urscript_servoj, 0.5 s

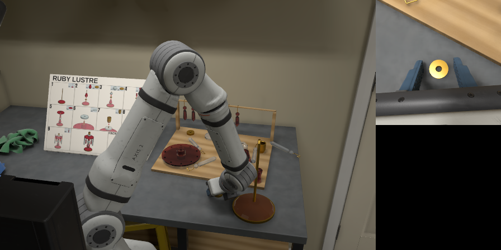R joints 55 27 131 72 45 30, 426 -244 837, 58 33 -75, 51 -86 1, 50. Torso joints 426. Camera -516 -348 1607, 85 18 -49, 20 -98 -2
servoj([0.9611, 0.4699, 2.2894, 1.2621, 0.7837, 0.5260])
rq_move(139)
set_torso([0.426])

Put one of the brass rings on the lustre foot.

servoj([0.9622, 0.4684, 2.2882, 1.2577, 0.7835, 0.5307])
rq_move(236)
